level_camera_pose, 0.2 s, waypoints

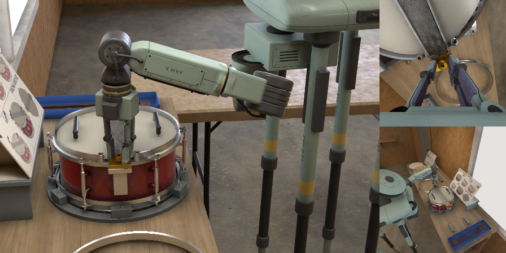R -157 649 1298, -1 100 0, 96 1 -29, 28. Base. Camera 1658, 0 41 91, 100 -1 0
R461662574499600500596501471028 B500500500

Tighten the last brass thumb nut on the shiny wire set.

R461662574500600500596500471030
